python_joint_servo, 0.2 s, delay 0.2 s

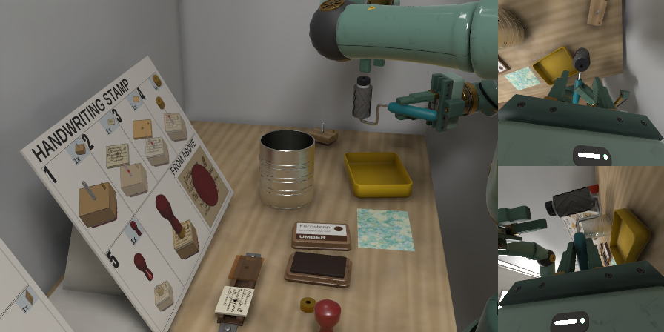R joints -21 17 -7 134 93 -42 -148, 357 -93 945, 63 77 -3, 2 -5 -100, 21. L joints 89 -5 -71 83 131 -138 -49, 428 -88 1029, -1 0 -100, -12 -99 0, 45. Torso joints 313. Base. Camera -19 1025 1361, 50 -75 -43, -83 -55 -1
right.servo_j([-0.374, 0.304, -0.115, 2.347, 1.618, -0.730, -2.589])
right.gripper.move(0.021)
left.servo_j([1.555, -0.095, -1.242, 1.442, 2.291, -2.411, -0.863])
left.gripper.move(0.045)
torso.move(0.313)
base.move(0.000, 0.000, 0.000)

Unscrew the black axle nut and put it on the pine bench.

right.servo_j([-0.429, 0.313, -0.091, 2.347, 1.741, -0.709, -2.689])
right.gripper.move(0.000)
left.servo_j([1.545, -0.140, -1.233, 1.390, 2.255, -2.419, -0.908])
